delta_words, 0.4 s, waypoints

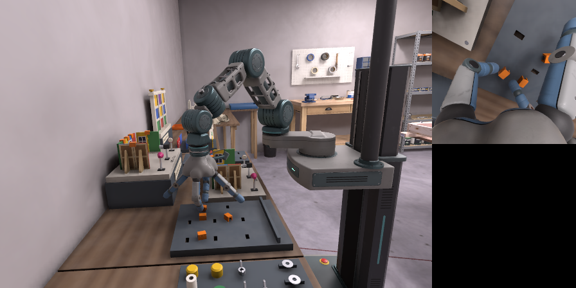R -60 370 720, 1 100 0, -23 0 -97, 36, tips 0 -27 158, 124 0 138, 0 27 158, -124 0 138. Base. Camera 402, -1 24 97, 100 5 0

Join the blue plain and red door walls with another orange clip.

R down 8 tipleft 1 close 10t500505500i500500501m500495500r500500500 B500500500
